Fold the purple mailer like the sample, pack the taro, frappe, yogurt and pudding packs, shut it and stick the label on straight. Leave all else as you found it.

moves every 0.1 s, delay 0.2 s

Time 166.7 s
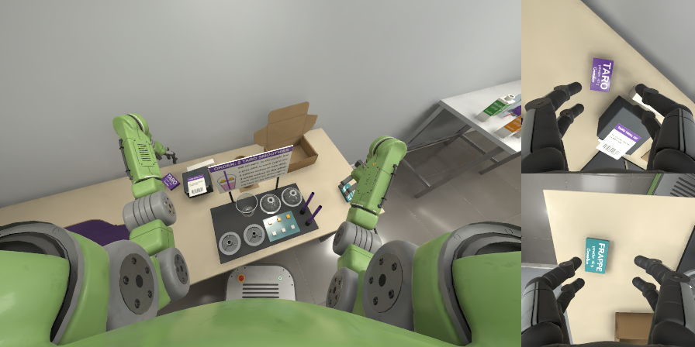C557 R605664339503600502408503462076t518454647i518546647m482546647r482454647e569623274 L394657363492599508558498581077t518547646i518454647m482454646r482546647e430606290 E500557

hold
hold
hold
R500500501500500500500 L501500500
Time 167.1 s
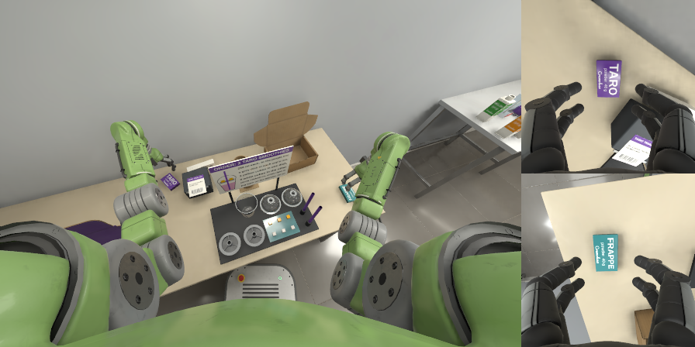C557 R610667344500600499403500478076t518454647i518546647m482546647r482454647e573621278 L389667361500600500568500573077t518547646i518454647m482454646r482546647e426604292 E500557

R500509500 L500509501t500498500i500502500m500502500r500498500
R501524497500499500500t500504500i500494500m500494500r500506500 L499524500t500494500i500508500m500508500r500492500
R502533495t500502500i500498500m500498500r500502500 L498533499t500497500i500502500m500502500r500498500
R502534496i500498500m500498500r500502500 L498533499t500497500i500504500m500504500r500496500
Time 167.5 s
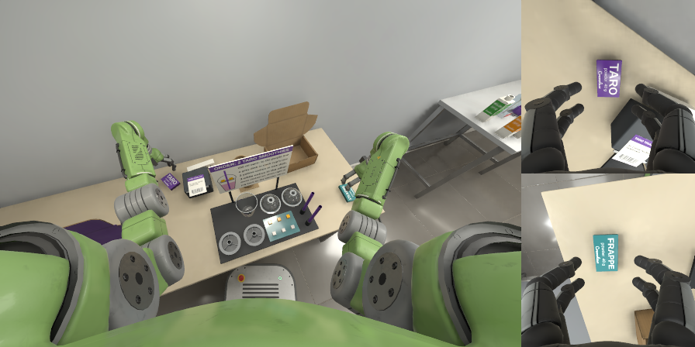C557 R610668344500600500403500478076t518454647i518546647m482546647r482454647e573622279 L389668361500600500568500573077t518546646i518454647m482454646r482546647e426605293 E500557

R501531497501499500500t500506499i500492499m500492499r500508499 L499530499t500500501i500499500m500499500r500501500
R500527498t500501500i500497500m500497500r500503500 L500527499t500500501
R500519498i500501500m500501500r500499500 L500519499t500501500
Rt500498500 L501508499t500500499
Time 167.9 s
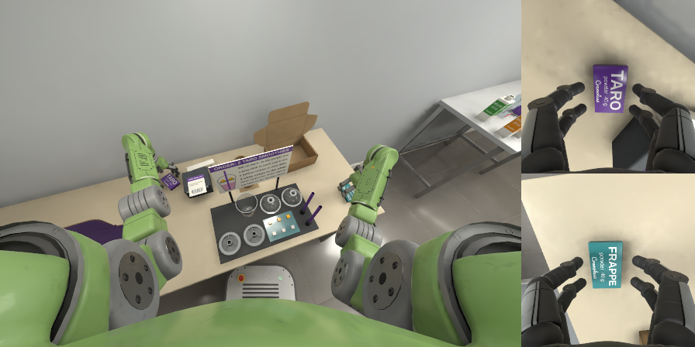C557 R611683343500600500403500476068t518457647i518542647m482542647r482458647e572627277 L388683361500600500568500573068t518542647i518458647m482458646r482542647e425609294 E500557

R500501499m500503500r500497500
Rm500501500r500499500
Rt500505500i500494500m500494500r500506500 Lt500495500i500506500m500506500r500494500
Rt500511500i500488500m500488500r500512500 L500499499t500489500i500511500m500511500r500489500
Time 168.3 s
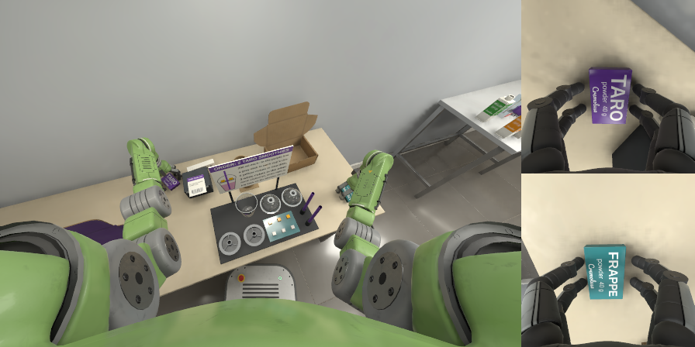C557 R611688343500600500403500476068t518458647i518542647m482542647r482458647e572628276 L388688361500600500568500573069t518543646i518458647m482458646r482542647e425611294 E500557

Rt500512500i500488500m500488500r500512500 Lt500488500i500512500m500512500r500488500
Rt500502500i500497500m500497500r500503500 Lt500498500i500503500m500503500r500497500
Rt500504499i500493499m500493499r500507499 Lt500496500i500507499m500507499r500493499
Rt500508498i500487497m500488497r500512497 Lt500493498i500512497m500512497r500488497
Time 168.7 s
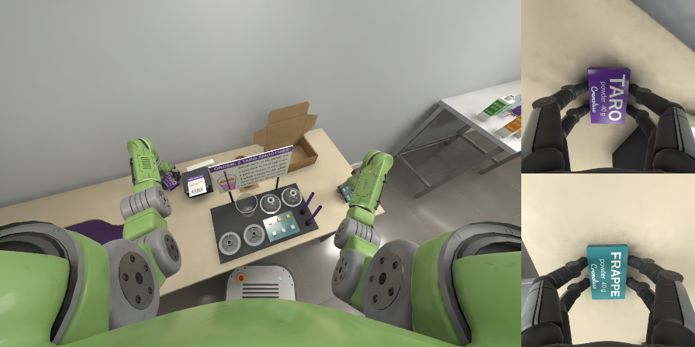C557 R611688343500600500403500476052t518466647i518534647m482534647r482466647e572628276 L388688361500600500568500573053t518534646i518466647m482466647r482534647e425611295 E500557

Rt500509498i500486497m500486497r500514497 Lt500491498i500514497m500513497r500486497
Rm500488497
Li500512498
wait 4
R501498499 L500498498
hold
hold
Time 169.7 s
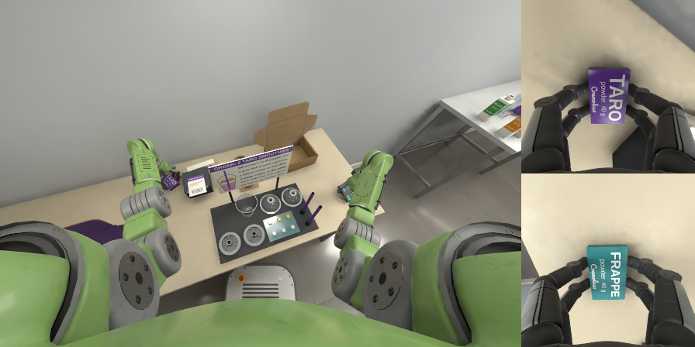C557 R611688343500600500403500476050t518467646i518533646m482532646r482467646e572628276 L388688361500600500568500573050t518533646i518467646m482467646r482533646e425611294 E500557

hold
R500478498 L501478499
R500458498 L501457498
R498454498500499501500 L503451497502497503500
R494460497499496502500 L507456494504494508500
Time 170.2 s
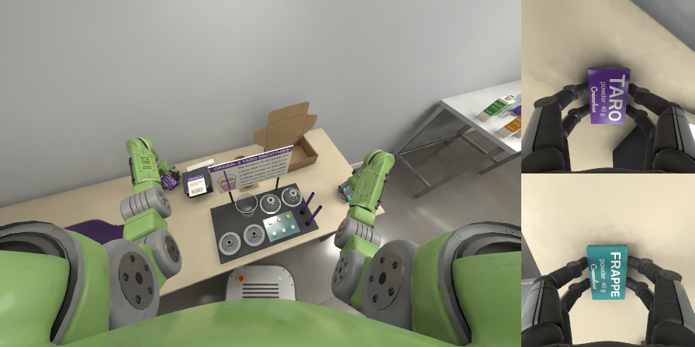C557 R611687343500600500403500476050t518467646i518533646m482532646r482467646e572627276 L388687361500600500568500573050t518533646i518467646m482467646r482533646e425610294 E500557

R490467497499492503500 L514462491507489514500
R486474496499489504500 L521466487509485519500
R482475496499486504500 L526470481511483520500
R478473496500484504500 L529472475513483520500
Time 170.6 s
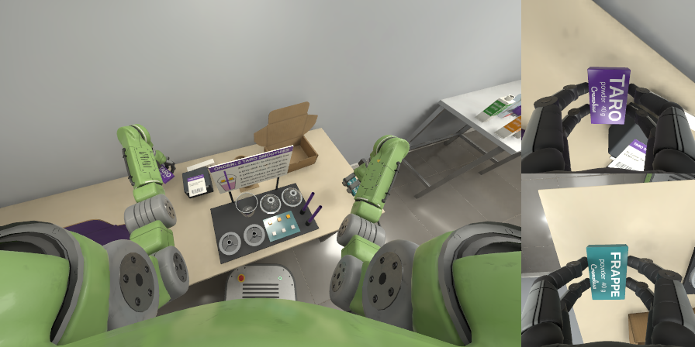C557 R609667342498600500405498470050t518467646i518533646m482532646r482467646e573622277 L391665359487599507561502579050t518533646i518467646m482467646r482533646e433611286 E500557

R472469497501481503500 L533476467513484517500
R468466498503478501500 L536480460512486513500
R464466500504478499500 L537484456509488508500
R462467501505479497500 L537486455506489503500
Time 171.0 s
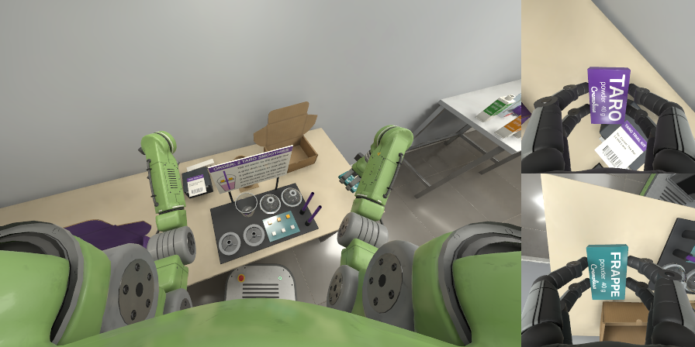C557 R598655341493600499415494448050t518467646i518533646m482532646r482467646e569615275 L402653349457589518539500592050t518533646i518467646m482467646r482533646e447619266 E500557

R460468502506480496500 L536487455504490499500
R459469501507481496500e482479484 L536487456503491495500e502497480
R458469499508482496500 L537488457502491492500
R458470496509482495500e485499484 L539489457501492489500
